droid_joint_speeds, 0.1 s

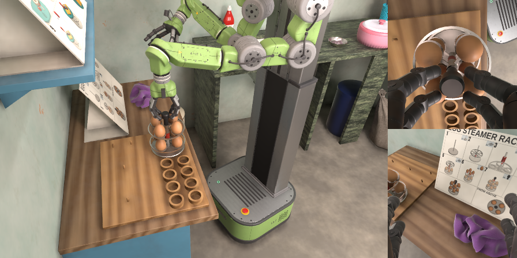R joints 70 -51 59 111 102 -126 72, 360 -347 293, 81 21 -55, 25 -97 0, 126, tips 18 -74 147, 18 74 147, -18 74 147, -18 -74 147. L joints -24 2 76 23 45 -127 44, 522 -3 187, -1 0 -100, -90 43 0, 28, tips 18 22 147, 18 -22 147, -18 -22 147, -18 22 146. Torso joints 815. Base. Camera 930 852 884, -41 -65 -63, -84 54 -1

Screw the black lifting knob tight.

[0.00, 0.00, 0.00, 0.00, 0.00, 0.00, 0.00, 0.00, 0.000, 0.000, 0.000, 0.000, 0.000, 0.000, 0.000, 0.000, 0.000, 0.000, 0.000, 0.000, 0.00, 0.00, 0.26, -0.41, -0.13, 0.22, 1.81, 0.78, 0.000, 0.000, 0.000, 0.000, 0.000, 0.000, 0.000, 0.000, 0.000, 0.000, 0.000, 0.000, 0.000, 0.000, 0.000, 0.00]
